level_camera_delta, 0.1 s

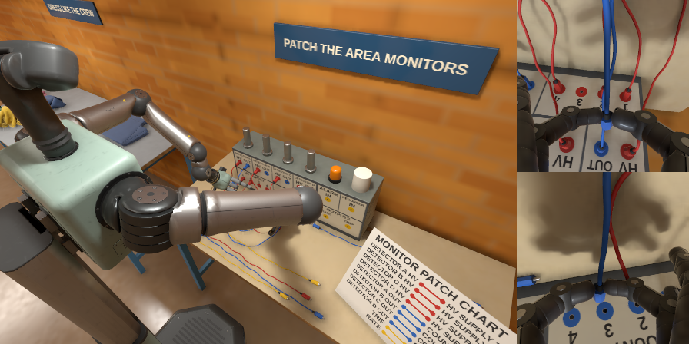R 43 1019 797, 24 81 53, -82 -13 56, 7, tips 0 -17 130, 23 75 146, 0 8 133, -23 75 147. L -200 917 916, 37 82 44, -81 5 58, 8, tips 0 18 130, 23 -85 143, 0 -8 132, -23 -86 142. Base. Camera 1071, -6 68 73, 100 9 0

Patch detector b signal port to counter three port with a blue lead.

R501499501500500500493t500512494i500501499m500481487r500501499 L500500500500500500492t500490493i500497498m500515490r500499499
